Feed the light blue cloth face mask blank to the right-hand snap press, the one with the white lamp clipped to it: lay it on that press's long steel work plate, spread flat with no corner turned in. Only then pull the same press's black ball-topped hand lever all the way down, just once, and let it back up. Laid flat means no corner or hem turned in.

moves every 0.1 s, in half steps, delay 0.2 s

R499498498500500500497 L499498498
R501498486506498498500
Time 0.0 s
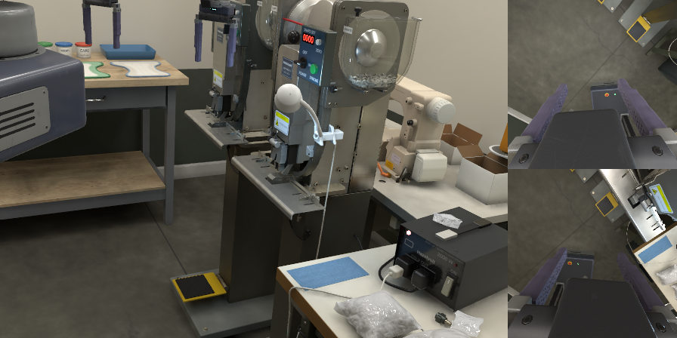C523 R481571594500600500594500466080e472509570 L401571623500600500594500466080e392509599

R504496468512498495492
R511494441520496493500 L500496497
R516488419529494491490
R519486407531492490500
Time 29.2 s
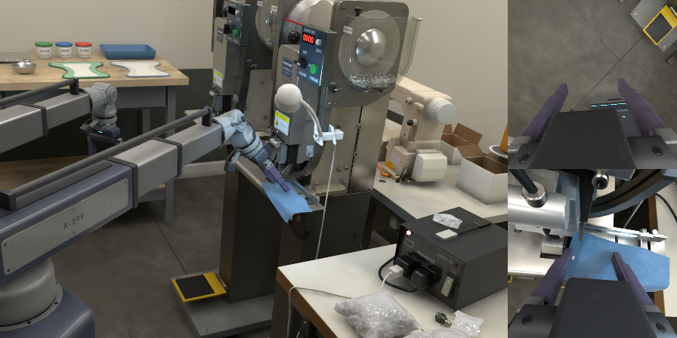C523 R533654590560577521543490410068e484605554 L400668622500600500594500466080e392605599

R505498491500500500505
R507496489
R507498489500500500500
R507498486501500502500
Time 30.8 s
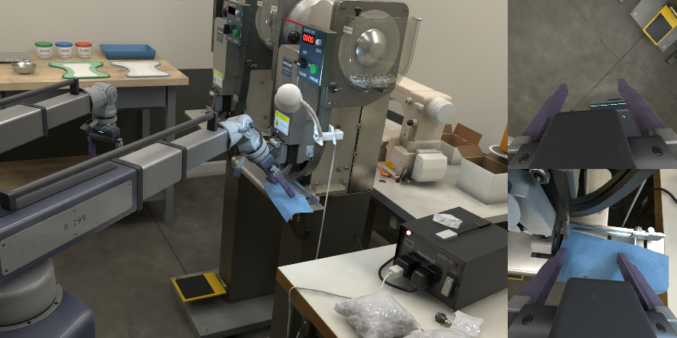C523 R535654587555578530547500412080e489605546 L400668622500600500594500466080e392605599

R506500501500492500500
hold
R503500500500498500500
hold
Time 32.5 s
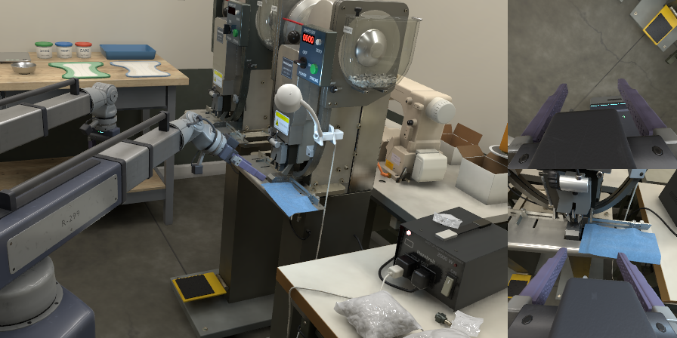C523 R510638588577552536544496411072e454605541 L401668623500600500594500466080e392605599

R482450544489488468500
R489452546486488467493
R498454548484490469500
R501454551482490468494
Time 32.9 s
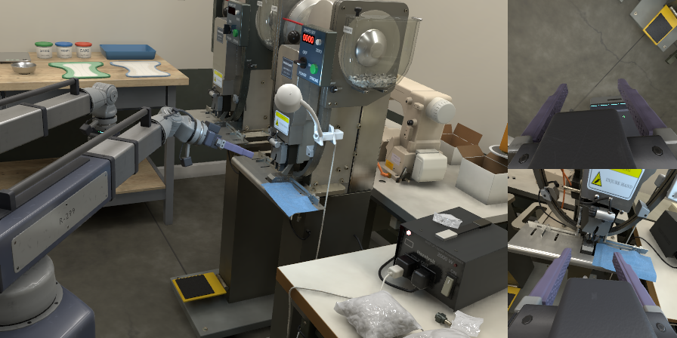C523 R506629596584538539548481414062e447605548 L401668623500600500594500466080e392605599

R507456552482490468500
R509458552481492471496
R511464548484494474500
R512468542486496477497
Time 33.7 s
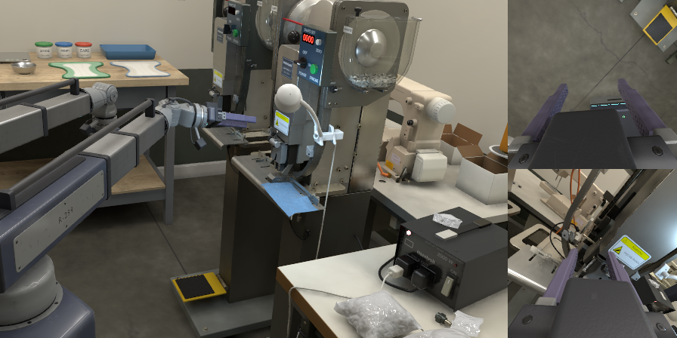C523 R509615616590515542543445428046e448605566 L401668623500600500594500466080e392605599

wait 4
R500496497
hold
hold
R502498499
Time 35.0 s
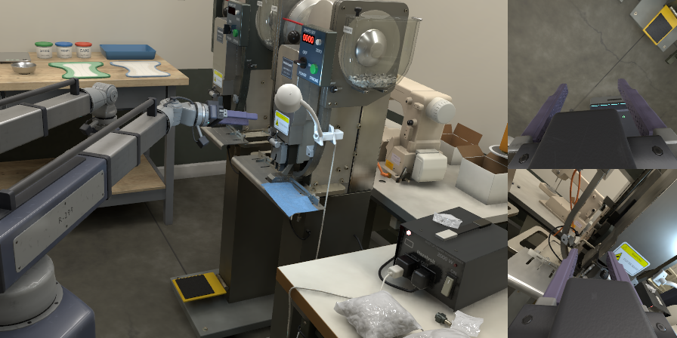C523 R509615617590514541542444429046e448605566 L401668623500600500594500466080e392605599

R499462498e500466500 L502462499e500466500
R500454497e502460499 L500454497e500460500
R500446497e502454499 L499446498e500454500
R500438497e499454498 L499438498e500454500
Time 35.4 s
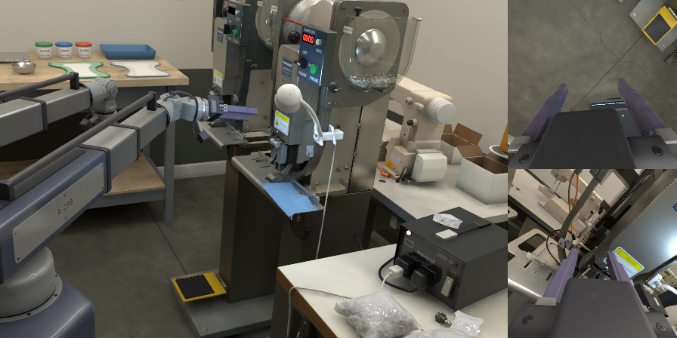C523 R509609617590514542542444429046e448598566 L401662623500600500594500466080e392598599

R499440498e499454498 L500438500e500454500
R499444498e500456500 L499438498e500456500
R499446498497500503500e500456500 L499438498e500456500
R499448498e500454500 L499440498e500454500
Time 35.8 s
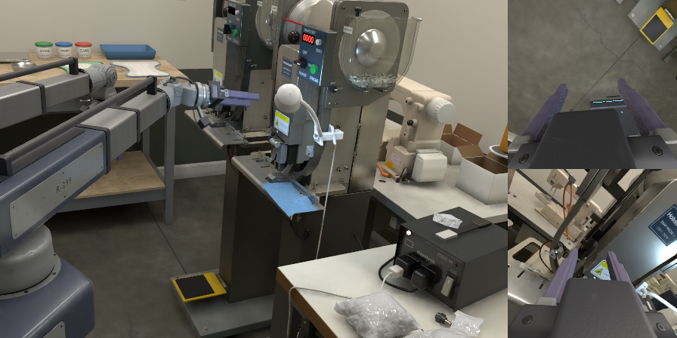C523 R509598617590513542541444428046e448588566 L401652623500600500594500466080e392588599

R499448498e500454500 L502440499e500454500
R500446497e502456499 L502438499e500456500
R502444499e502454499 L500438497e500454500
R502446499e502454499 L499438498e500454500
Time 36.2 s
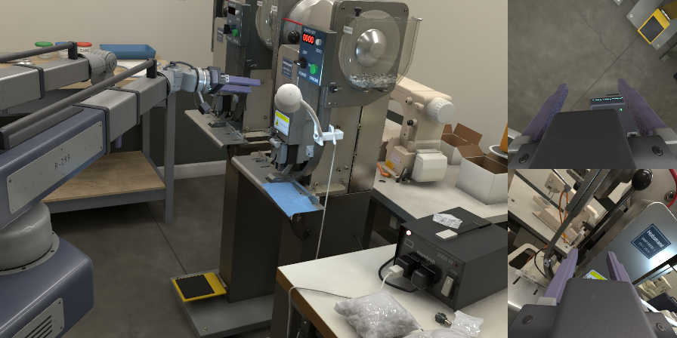C523 R509588617590513541541443429046e448578566 L401642623500600500594500466080e392578599

R499448498e500454500 L499438498e500454500
R499446498e499454498 L499438498e500454500
R499448498e500456497 L499440498e500456500
R500448497e500456497 L499440498e500456500
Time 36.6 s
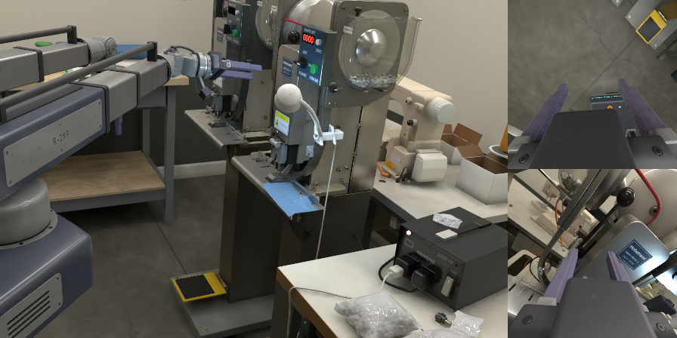C523 R509576617590512541541443429046e448568566 L401631623500600500594500466080e392568599

R500448497e500454497 L502440499e500454500
R500448497e500454497 L502440499e500454500
R499448498e499456498 L500440497e500456500
R499448498e499454498 L499440498e500454500
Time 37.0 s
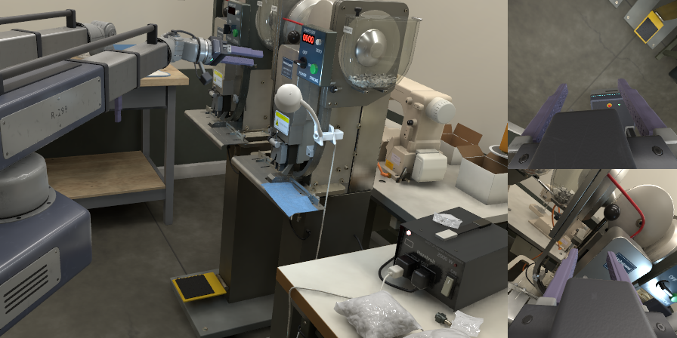C523 R509568617590513541541443429046e448558566 L401622623500600500594500466080e392558599

R499452498e502454499 L499444498e500454500
R500460497e502458499 L499454498e500458500
R500472497e502470499 L499468498e500470500
R500484497e502486499 L499484498e500486500
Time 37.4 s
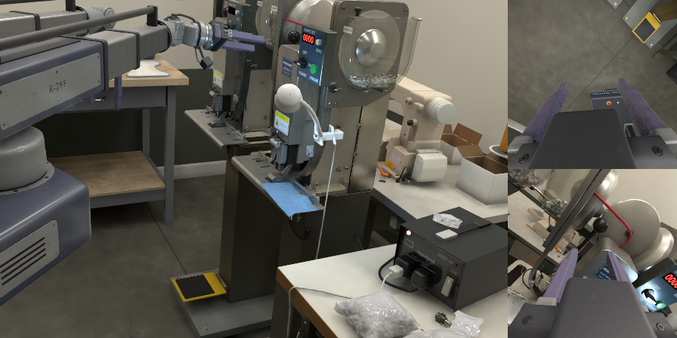C523 R509558617590514541541443429046e448548566 L401612623500600500594500466080e392548599

R499494498
hold
hold
hold
R516496507
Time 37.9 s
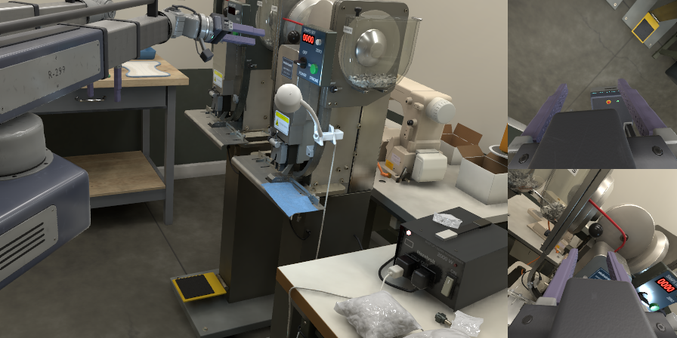C523 R509556617590514541542443429046e448547566 L400610623500600500594500466080e392547599

R536496515
R556496524 L502498499
R567496530
R572496536
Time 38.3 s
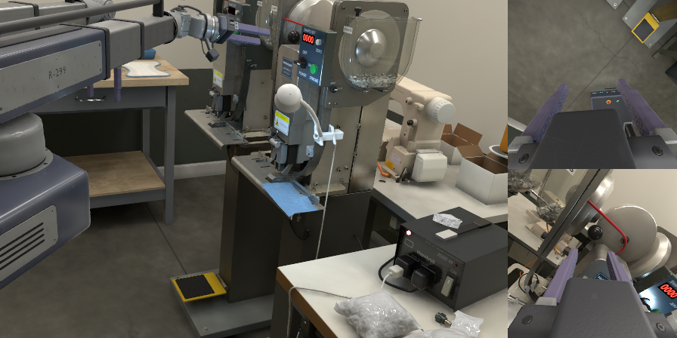C523 R516556620590514541541443429046e454547570 L400609623500600500594500466080e392547599

R571496535502498499500
R560496528
R546496521
R531496513
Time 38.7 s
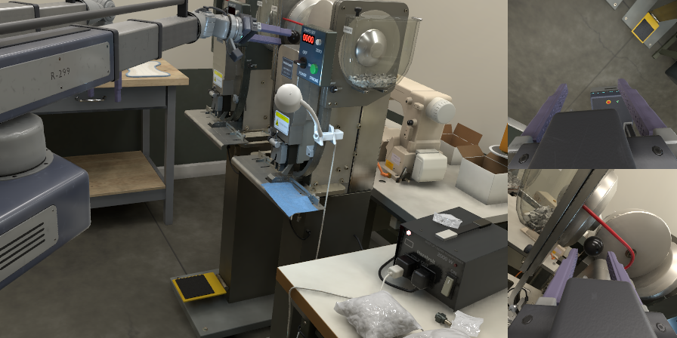C523 R531556627590514542542443429046e467547577 L401610623500600500594500466080e392547599

R519496507
R507496502
R502496499
R500496497500500500460
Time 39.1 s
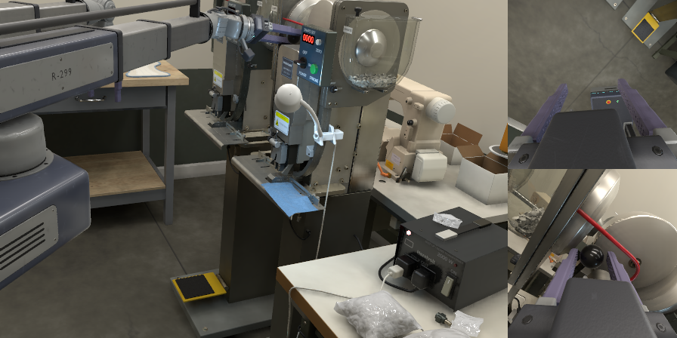C523 R536555630590513542542443429046e471547579 L401610623500600500594500466080e392547599

R500496497500500500460
R499496498500500500460
hold
R497496497500500500460
R499496496
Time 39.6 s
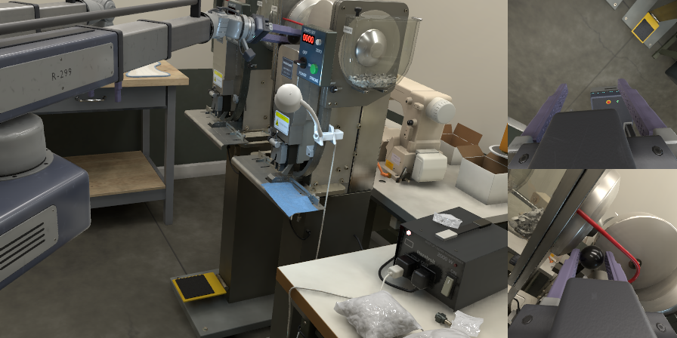C523 R536556630590513542542443429038e471547580 L401610623500600500594500466080e392547599

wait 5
R483498486500508500500
R464502475498516501500
R445510465497526505500
R436518460496532508500
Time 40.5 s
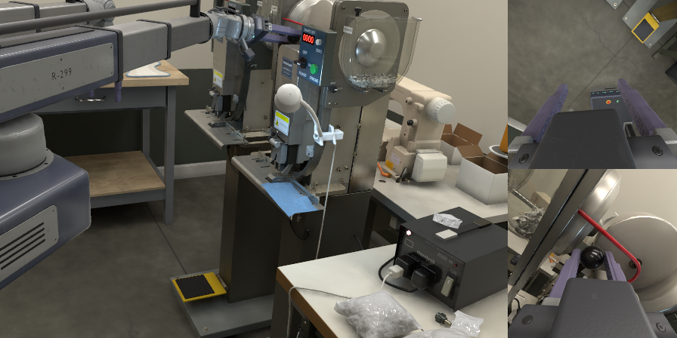C523 R534556629591514539540443428037e467547581 L401610623500600500594500466080e392547599

R431524458497536513500
R434528461499536514500
R441532463501534517500
R442534465503534519500
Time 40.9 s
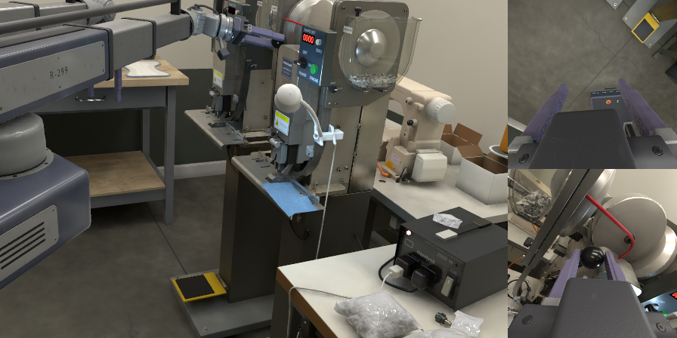C523 R521560623596521517526444422038e454547588 L401610623500600500594500466080e392547599

R445540465502534522500
R446542467504534523500
R450544468506532523500
R453546472506530523500
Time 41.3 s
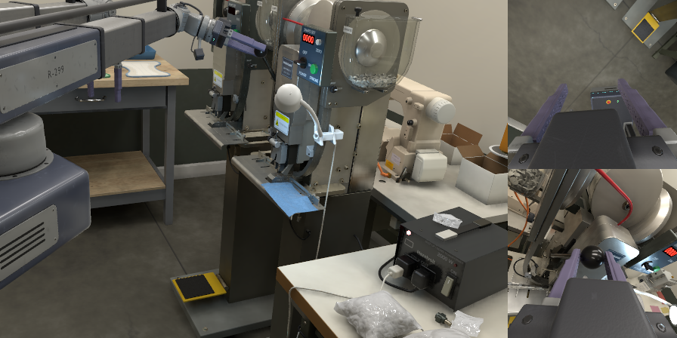C523 R510568617594533495514448416038e446547596 L401610623500600500594500466080e392547599

R458544475506528523500
R466538478507522520500
R472532482505518519500
R476528484506516516500
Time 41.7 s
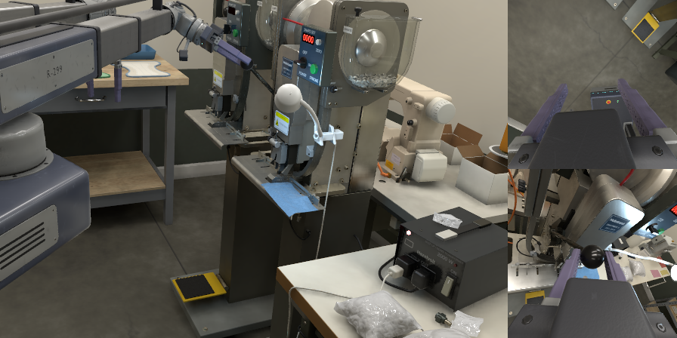C523 R502576613586547480504454412038e444547601 L401610623500600500594500466080e392547599

R481522487503512513500
R485516489503508510500
R488514489502506509500
R490512491502506509500
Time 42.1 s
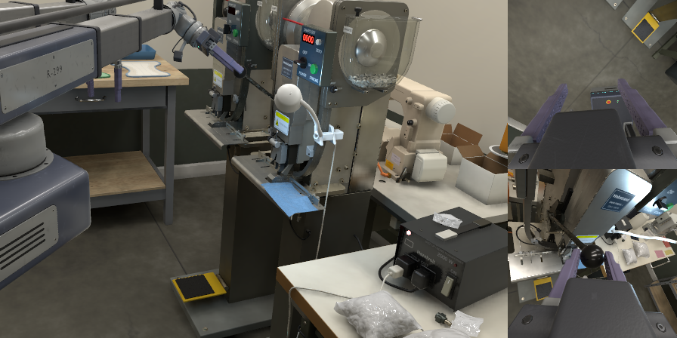C523 R499581611580554474500457410037e445547603 L401610623500600500594500466080e392547599

R490510491501506507500
R492508491501504507500
R494506492
hold
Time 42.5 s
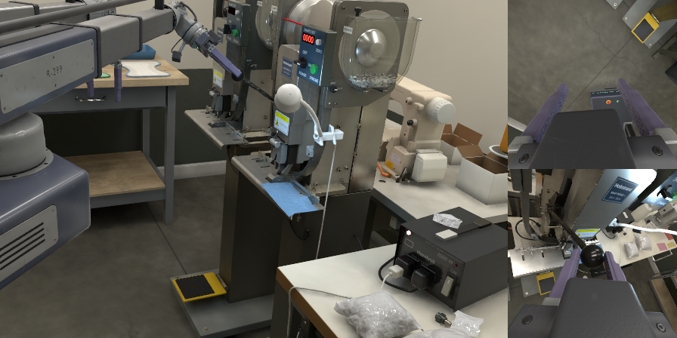C523 R498583611577558473499458409037e445547603 L401609623500600500594500466080e392547599

hold
R501494494497498500500
R509482498494490492500
R520468502491482486500
R528460505490478482500
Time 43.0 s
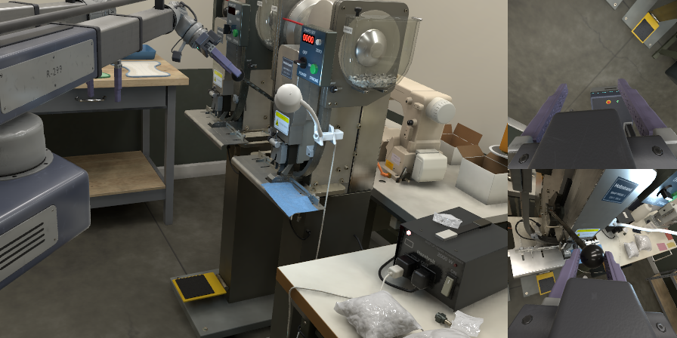C523 R499581611579555474500457410037e445547602 L401610623500600500594500466080e392547599

R536454509491474479500
R539454512491474479500
R543456514492472481500
R546458514495472481500
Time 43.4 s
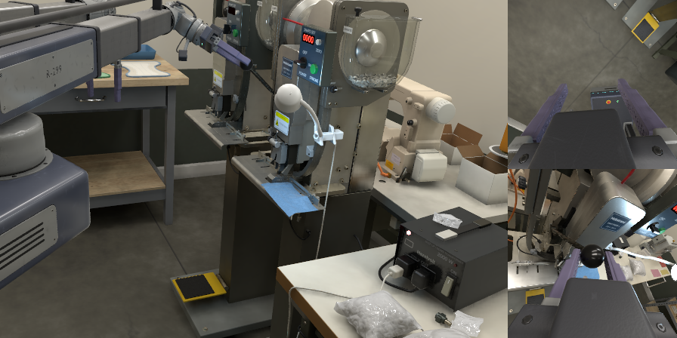C523 R505573614590541486509450414038e445547598 L400610623500600500594500466080e392547599

R548460517496470483500
R551462517497470484500
R555466519500470484500
R559468521501468486500
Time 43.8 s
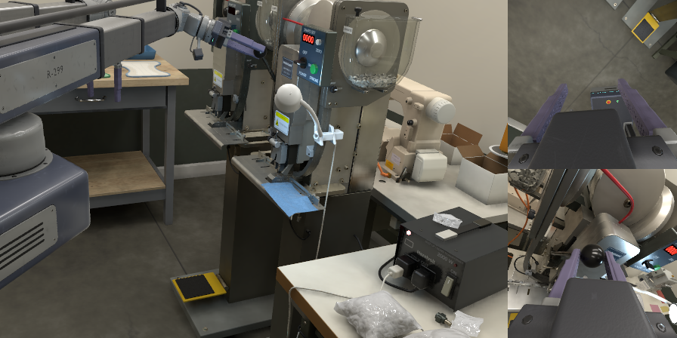C523 R516563620596526509522445420038e450547591 L401609623500600500594500466080e392547599

R563472523501468489500
R564476524502470490500
R559482521502474493500
R548488514502480496500
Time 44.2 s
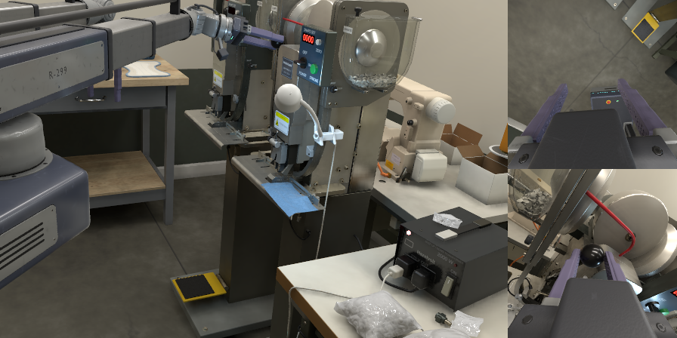C523 R527558625594518529534444425038e462547583 L400609623500600500594500466080e392547599

R536492509503486497500
R524496504503492500500
R513498497
hold
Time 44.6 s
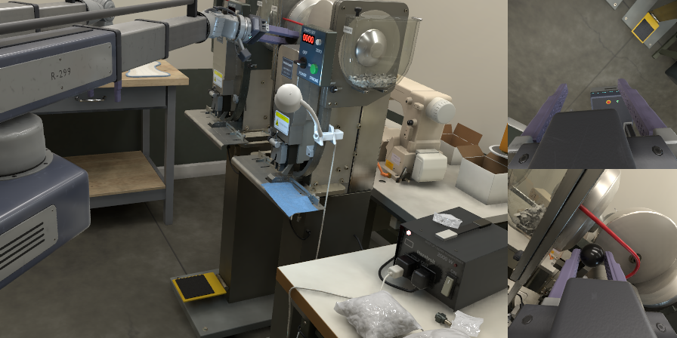C523 R535556629590515541542444429037e471547579 L401610623500600500594500466080e392547599

hold
R505496493500502500510
R503494495500500497509
R486494486
R461494475
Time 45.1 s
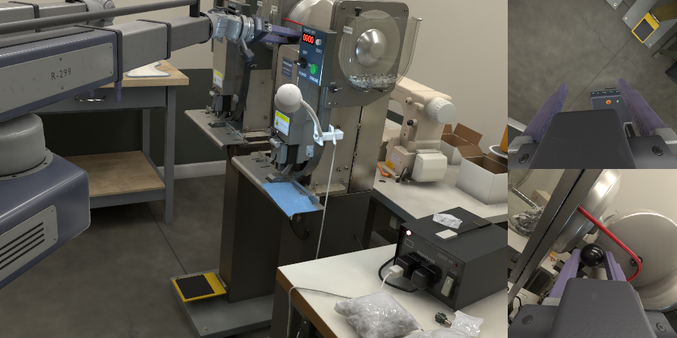C523 R536556629590514542542444429038e471547579 L401610623500600500594500466080e392547599

R436496470500502500500
R424496465
R417498460
R417498460
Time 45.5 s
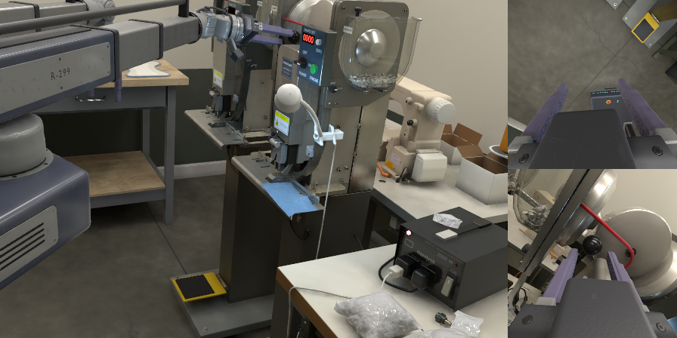C523 R524556624590514541541444429046e461547574 L401610623500600500594500466080e392547599

R427496465
R440496469
R455498477
R469498484
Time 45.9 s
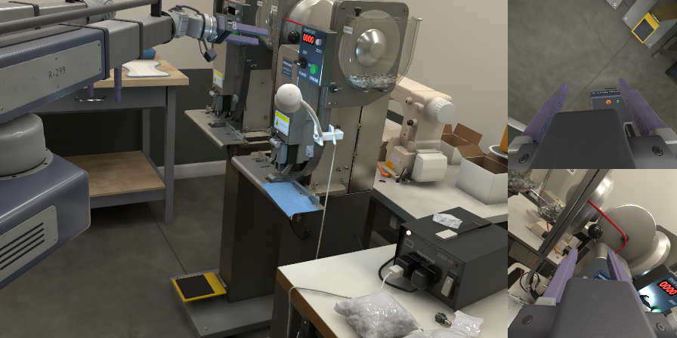C523 R509556616590514541541444429046e447547566 L401609623500600500594500466080e392547599

R482498491
hold
hold
hold
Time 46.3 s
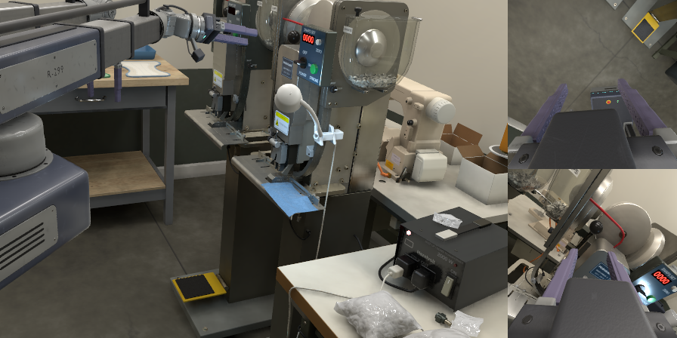C523 R504556614590514541541443429046e443547564 L401609623500600500594500466080e392547599

hold
hold
hold
hold
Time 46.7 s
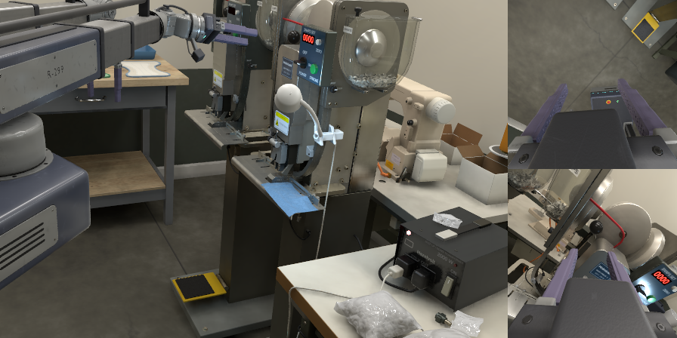C523 R504556615590514541541443429046e443547564 L401609623500600500594500466080e392547599

hold
hold
hold
hold
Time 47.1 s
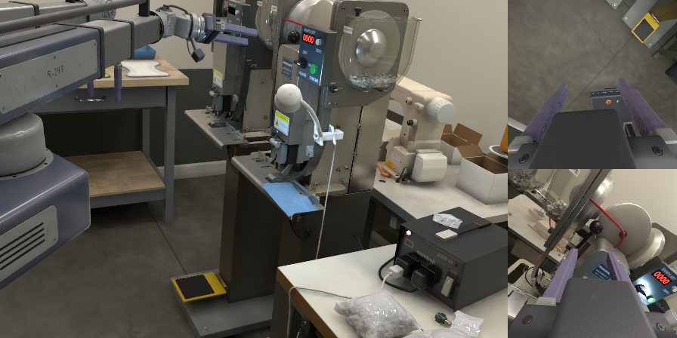C523 R504556615590514541541443429046e443547564 L401609623500600500594500466080e392547599

done
